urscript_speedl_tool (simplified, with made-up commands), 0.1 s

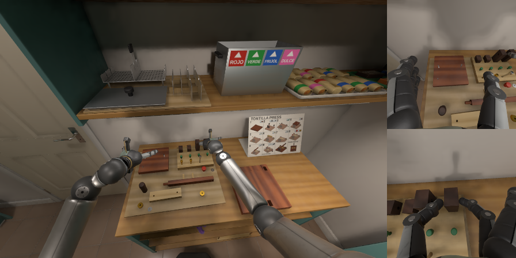R 93 674 626, -10 65 75, 99 0 13, 30, tips 0 -25 145, 23 102 129, 0 23 147, -23 102 129. L -269 521 418, -1 58 82, 100 0 1, 126, tips 0 76 145, 23 -74 147, 0 -74 147, -23 -74 147. Base. Head 0 41. Camera 797, 0 66 75, 100 0 0

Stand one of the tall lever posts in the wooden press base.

right: speedl(in_tool([0.000, 0.000, 0.000, 0.00, 0.00, 0.00]), a=5)
right: rq_move(231)
right: set_thumb([0.000, 0.024, 0.000])
right: set_index([0.000, 0.000, 0.000])
right: set_middle([0.000, -0.023, 0.000])
right: set_ring([0.000, 0.000, 0.000])
left: speedl(in_tool([0.000, 0.000, 0.000, 0.00, 0.00, 0.00]), a=5)
left: rq_move(0)
left: set_thumb([0.000, 0.000, 0.000])
left: set_index([0.000, 0.000, 0.000])
left: set_middle([0.000, 0.000, 0.000])
left: set_ring([0.000, 0.000, 0.000])
set_base([0.000, 0.000, 0.00])
set_head([0.00, 0.00])
